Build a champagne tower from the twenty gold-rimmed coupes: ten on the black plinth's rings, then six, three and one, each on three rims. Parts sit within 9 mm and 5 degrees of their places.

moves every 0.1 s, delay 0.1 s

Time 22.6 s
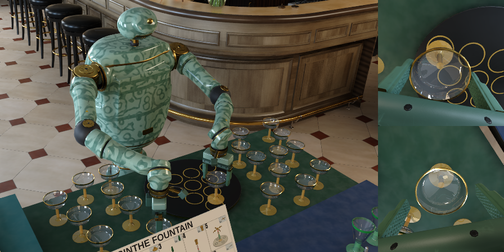C528 R484752539500600500505500400110e420678570 L538746599498600500411498546089e542685671

R500513500 L499515500
R499509501 L499510501
R500504500 L500504500
R500502501
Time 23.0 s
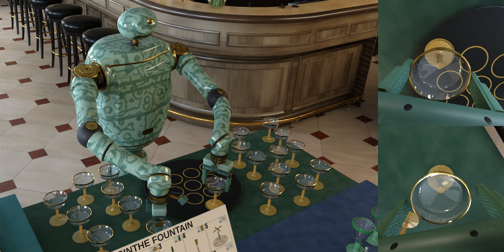C528 R484757539500600500505500400110e422680571 L538752598497600500411497545089e540688670

hold
hold
R500499500500500500474 L499499501500500500521
hold
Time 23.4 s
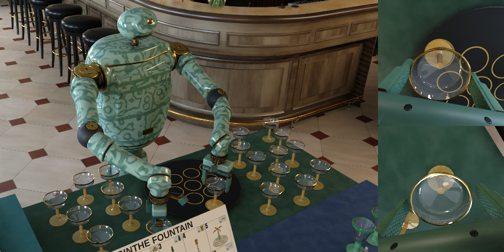C528 R484757539500600499505499400109e422680571 L538752598497600500411497545091e539688670

hold
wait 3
R499492501 L500492500
R500483501 L501483501
R502473505 L505474505
